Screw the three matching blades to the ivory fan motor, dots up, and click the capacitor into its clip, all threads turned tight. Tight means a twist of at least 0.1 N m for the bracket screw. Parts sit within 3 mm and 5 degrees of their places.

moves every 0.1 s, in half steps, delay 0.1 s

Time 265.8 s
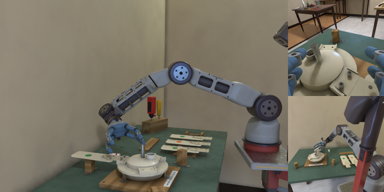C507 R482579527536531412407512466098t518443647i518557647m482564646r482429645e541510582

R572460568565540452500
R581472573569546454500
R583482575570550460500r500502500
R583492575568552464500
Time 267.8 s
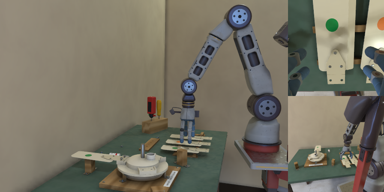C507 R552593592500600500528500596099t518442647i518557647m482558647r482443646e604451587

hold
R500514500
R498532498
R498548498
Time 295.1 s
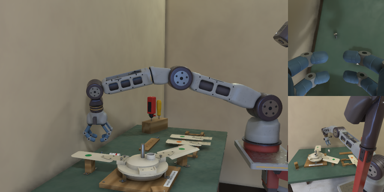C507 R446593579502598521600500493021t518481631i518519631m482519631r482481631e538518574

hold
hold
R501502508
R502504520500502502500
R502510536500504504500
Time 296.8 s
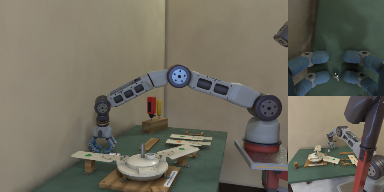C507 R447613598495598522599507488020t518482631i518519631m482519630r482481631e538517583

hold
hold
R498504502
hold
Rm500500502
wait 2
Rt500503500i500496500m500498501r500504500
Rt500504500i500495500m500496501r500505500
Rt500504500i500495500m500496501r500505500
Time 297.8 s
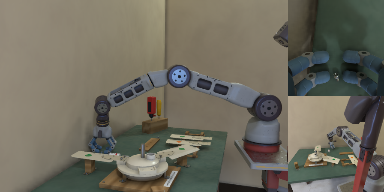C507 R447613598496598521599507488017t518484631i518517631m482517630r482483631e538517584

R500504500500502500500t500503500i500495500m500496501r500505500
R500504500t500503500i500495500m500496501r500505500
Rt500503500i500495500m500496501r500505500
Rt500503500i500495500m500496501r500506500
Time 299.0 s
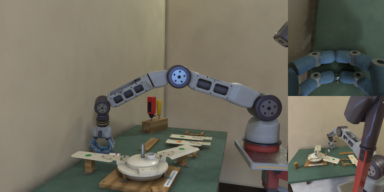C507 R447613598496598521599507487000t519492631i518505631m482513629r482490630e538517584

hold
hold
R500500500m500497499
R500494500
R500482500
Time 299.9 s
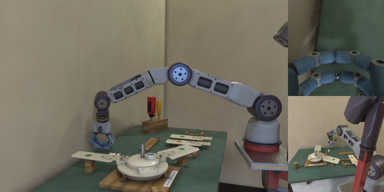C507 R447607598496598521599507487000t519492631i518505631m482512630r482490631e539514584

hold
R500500500
Ri500498498
R502498498500502500500
R507496491494510499500
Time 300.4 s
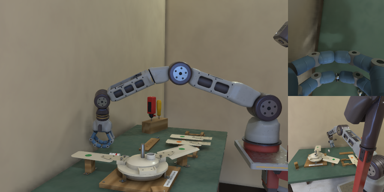C507 R447606598496598521599507487000t519492630i518505630m482512630r482490631e539513584

R518492482488522497500
R533484468477540495500
R549478454469558492500
R556474445464568488500
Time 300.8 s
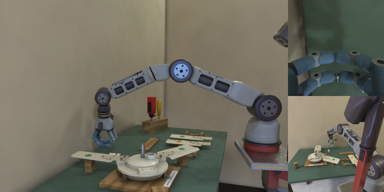C507 R453603592502600509594502465000t519492630i518505630m482512630r482490631e540511584

R562472440462572482500
R562474440461574476500
R562474440460574470500
R562474440462574464500
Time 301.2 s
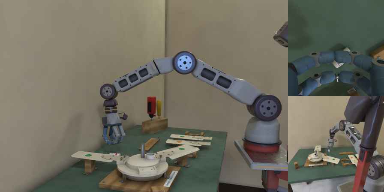C507 R466598579512597478562476425000t519492630i518505630m482512630r482490631e545501587

R563474440463572460500
R563476440464570454500
R563474440464568448500
R563476438465566442500
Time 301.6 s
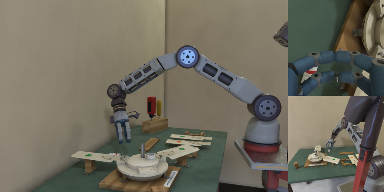C507 R479592565519582446505444417000t519492630i518505630m482512630r482490631e549495591

R563476438467564437500
R563478440466560433500
R563476440466556430500
R565476438467554423500
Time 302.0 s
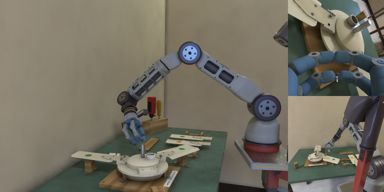C507 R492586551520555419444439444000t519492630i518505630m482512630r482490631e552491593

R565478438469550421500
R563480438469544421500
R558484443471540427500
R545500456477530442500
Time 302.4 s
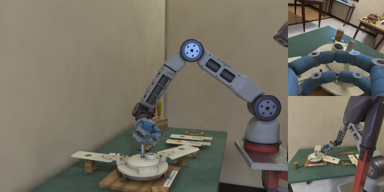C507 R506580537511525404404476483000t519492630i518505630m482512630r482490631e554488592

R531514472485518459500
R514522484491508479500
R505520493
R500514500
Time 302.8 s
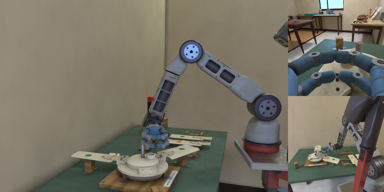C507 R511582532503514401400500497000t519492630i518505630m482512630r482490631e553489590

hold
hold
hold
R500506500498500498500
R500512502496500496500
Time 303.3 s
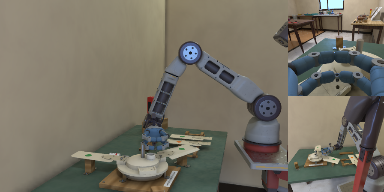C507 R511584532503514401400500497000t519492630i518505630m482512630r482490631e552491590

R498518502494500497500
R498518502494500499500
R500516500496500498500
R500510500
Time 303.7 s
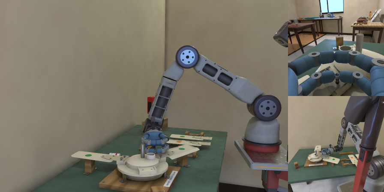C507 R511587532504509401400502497000t519492630i518505630m482512630r482490631e549495591

R500506498
R500504498
R500504498
R500504500
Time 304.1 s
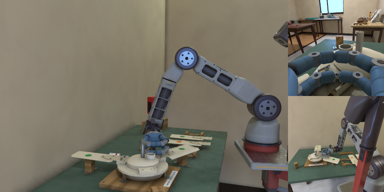C507 R511588532504509400400502497000t519492630i518505630m482512630r482490631e548497591

R500504500
R500504500
R500504500
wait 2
R500502500t500498502i500501502m500500502r500500501
R500500500t500483511i500520512m500516511r500483511
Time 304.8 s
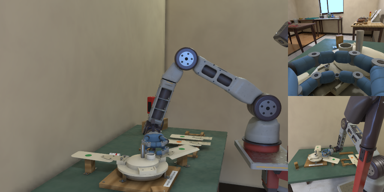C507 R511589532504509400400502497000t519492630i518505630m482512630r482490631e548497591

Rt500461516i500539516m500537516r500461516
R500498498t500455512i500545512m500542513r500456512
R500494498t500468505i500536505m500540507r500468505
R498490496500500498500m500542502
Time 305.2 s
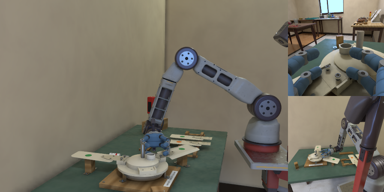C507 R511588533503509400400502497065t519457646i518538646m482528643r482458647e548496591

R503480506505500493500m500545498
R511474521510500485500m500544494
R526476549521502473500m500515496
R537486576532506462500m500490502
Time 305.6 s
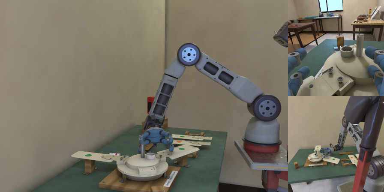C507 R512584535504513401400507497099t519442647i518557647m482571645r482443647e551491592

R545496591537510455500m500483504
R548504599541512453500m500486503
R550506601545516454500m500493501
R552506601545520458500
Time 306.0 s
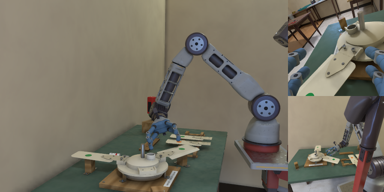C507 R521584553504536407407537510099t519442647i518558647m482561647r482443647e563478601

R552506601546522460500
R550506601546526462500m500499500
R550506599546528464500
R550508599547532468500
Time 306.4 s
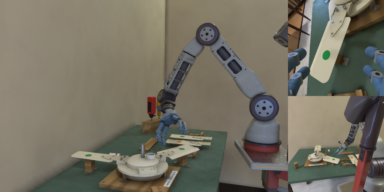C507 R532586575504563422426554539099t519442647i518558647m482558647r482443647e578467606

R550508599547534472500
R552508599545536475500
R550508599544538477500
R550508599542542479500
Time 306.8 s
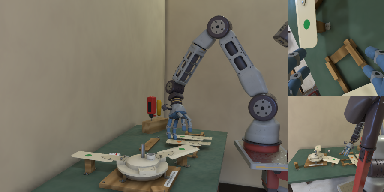C507 R543588597503584445452549572099t519442647i518558647m482558647r482443647e591459607

R552508599542544483500
R550510599541544485500
R550510599537544490500
R550510599535546492500
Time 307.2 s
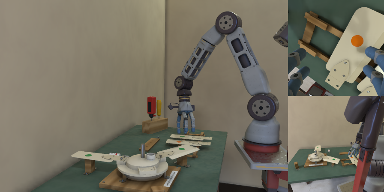C507 R554590619502596471485529594099t519442647i518558647m482558647r482443647e602455607

R549508595534546494500
R544510587530542497500
R534508567522532499500
R523504544514522498500
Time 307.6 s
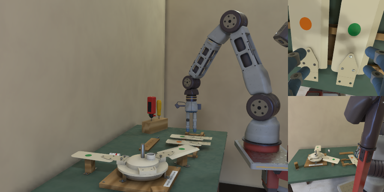C507 R565592640500600493518507598099t519442647i518558647m482558647r482443647e608453609

R511502521508510499500
hold
R500500500
hold
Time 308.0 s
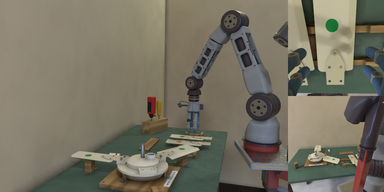C507 R568593646500600500528500596099t519442647i518558647m482558647r482443647e609453610

R498502500
R492514501500502500500
R486530504
R482546504500502500500
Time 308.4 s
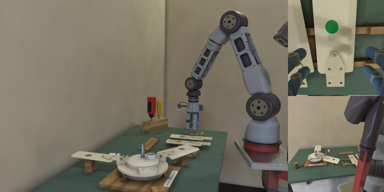C507 R567595646500600500528500596099t519442647i518558647m482558647r482443647e608453610

R482552504
R488548501
R494538501
R498528500
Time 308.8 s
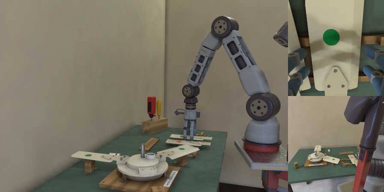C507 R564605647500600500529500596099t519442647i518558647m482558647r482443647e599459617

R500520500
hold
R502512500502502498500
Rt500501501
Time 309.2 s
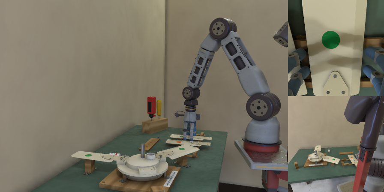C507 R563607647499600498529502596100t518442646i518558647m482558647r482443647e597460619

hold
R500508498t500502501
R500502498
R500494498i500499500
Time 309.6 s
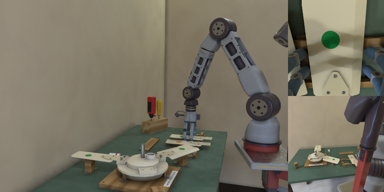C507 R563607647498600498530502595100t518442646i518558647m482558647r482443647e597460619

R500480500
R500464500
R502456500t500499500
R500458500
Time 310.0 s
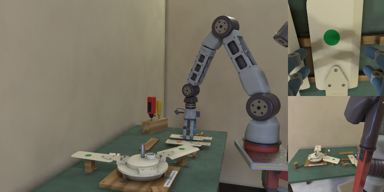C507 R563602647500600500530500596098t518443647i518557647m482558647r482443647e600458616

R500470500
R500480500
hold
hold
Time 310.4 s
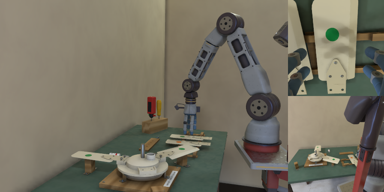C507 R564596647500600500530500596099t518443647i518557647m482558647r482443647e604455612

hold
R506512499
R512524499
R516534498
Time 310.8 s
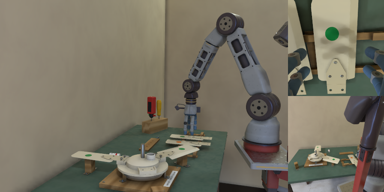C507 R564598647500600500530500595099t518443647i518557647m482558647r482443647e604455613

R516540498
R510538499
R502530500
R500522500
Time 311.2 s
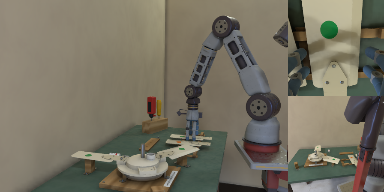C507 R567605646500600500530500595099t518443647i518557647m482558647r482443647e600458617

R500516500
R500510500
hold
hold
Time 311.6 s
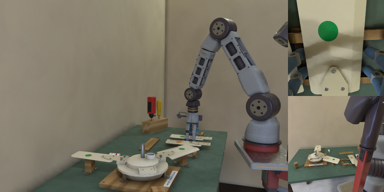C507 R567608646500600500530500595099t518443647i518557647m482558647r482443647e598460619

hold
Rt500510501i500493501m500493501r500507501
hold
Rt500509501i500493501m500493501r500507501
Rt500508500i500493500m500493500r500507500
Rt500509500i500493500m500493500
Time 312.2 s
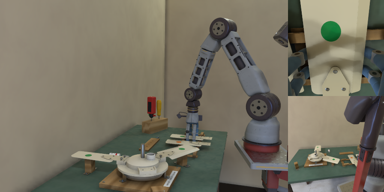C507 R567608646500600500530500595084t518451648i518552647m482552648r482449648e598460619

Rt501510500r500505500
Rt501510500m500493500r500507500
hold
Rt500509500
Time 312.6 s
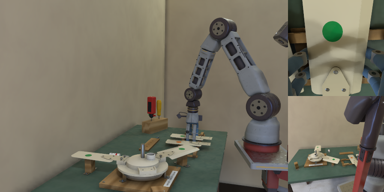C507 R567608646500600500530500595080t519455648i518551647m482550647r482453648e597460619

Rt499507499i500494501r500503500
hold
hold
R500494500
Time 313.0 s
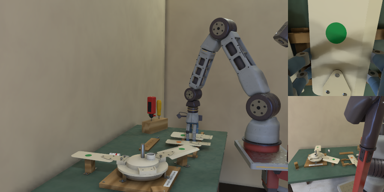C507 R567608646500600500530500595076t518458648i518550647m482548647r482456648e597460619

R500486500
R500468500
R500454500
R500450500
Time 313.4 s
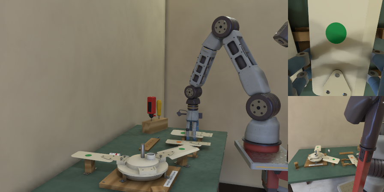C507 R567604646500600500530500595076t518458648i518550647m482548647r482456648e600458617

R500460500
R500478500
R500492500
hold
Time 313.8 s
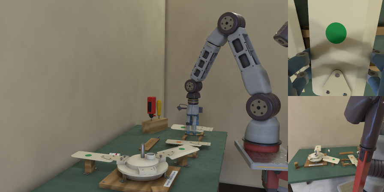C507 R567597646500600500530500595076t518458648i518550647m482548647r482456648e606455612

hold
R500488496500498500500
R497472488500496500500
R490458467500488500500
R481454444500480500500
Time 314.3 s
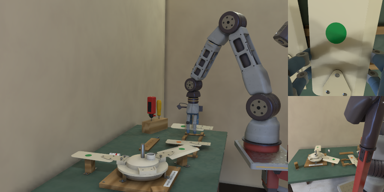C507 R567594645500600500528500596076t518458648i518550647m482548647r482456648e607453610

R475458420498474500500
R469464403498468500500
R468470395496464500500
R468474395496464500500
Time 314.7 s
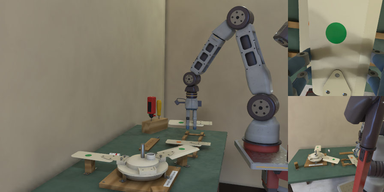C507 R561585629500600500510500600076t518458648i518550647m482548647r482456648e613449599

R468476395496464500500
R465478393496464500500
R465482393496462500500
R465484393496462498500
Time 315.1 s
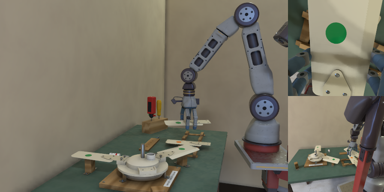C507 R554580607500600498483502599076t518458648i518550647m482548647r482456648e616448590

R465484391496464498500
R465486391496464500500
R465490391496462500500
R465492391496462498500
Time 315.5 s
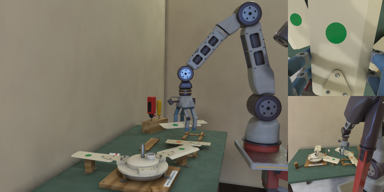C507 R547577583502600497457504590076t518458648i518550647m482548647r482456648e614448584

R463492392496464498500
R463492392496464498500
R463496392496462498500
R465496391496462498500
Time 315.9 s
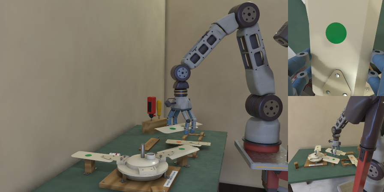C507 R540575560504600496434506575076t518458648i518550647m482548647r482456648e607450577

R465496391498464498500
R465496393498464498500
R465498393498464498500
R465500391496462498500
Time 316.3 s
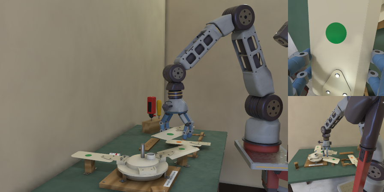C507 R532574537507600496416508553076t518458648i518550647m482548647r482456648e598455567

R465504391498462498500
R465504393498464498500
R465506391498464498500
R465508391498464498500
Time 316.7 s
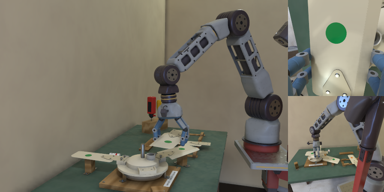C507 R525575513509600497405510528076t518458648i518550647m482548647r482456648e589462555

R465512393498464498500
R465512393498464498500
R467516393500464498500
R468520395500464498500
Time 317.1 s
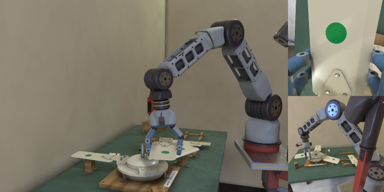C507 R517577490512599499401512501076t518458648i518550647m482548647r482456648e580474541

R471530407498468498500
R475542420498474498500
R482554448500482500500
R491560473
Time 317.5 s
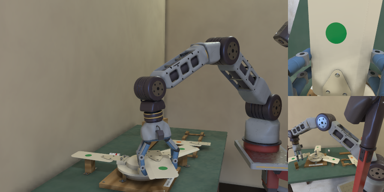C507 R511584470514599502404514477076t518458648i518550647m482548647r482456648e572492527

R497546492498498500500
R500530498
R500512500
R500504500
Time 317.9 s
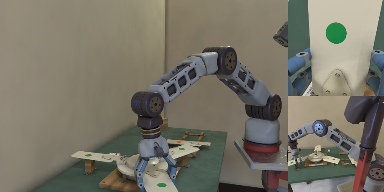C507 R510594467514599502405514473076t518458648i518550647m482548647r482456648e569499523

hold
hold
R497502510
R494506519
R491508529
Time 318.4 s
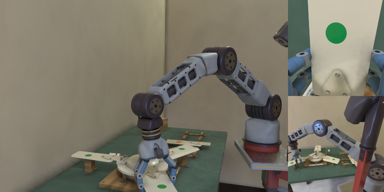C507 R510595467514599502405514474076t518458648i518550647m482548647r482456648e569499523

R492510533500498500500
R493512527
R496514515
R498512504
